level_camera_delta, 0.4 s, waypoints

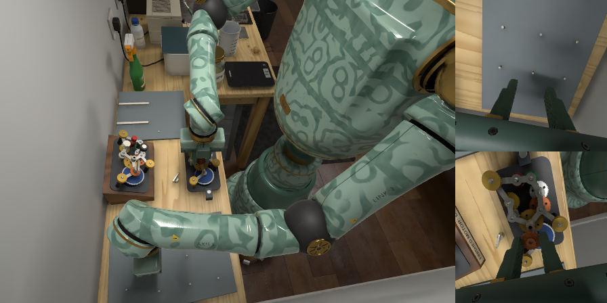R -3 631 375, -1 100 -1, 99 1 11, 25. L -96 632 115, 0 100 0, 16 0 -99, 40. Base. Camera 731, 10 84 54, 99 -12 0

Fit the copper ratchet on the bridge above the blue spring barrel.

R513506478500504500489 L500500500 B500500500
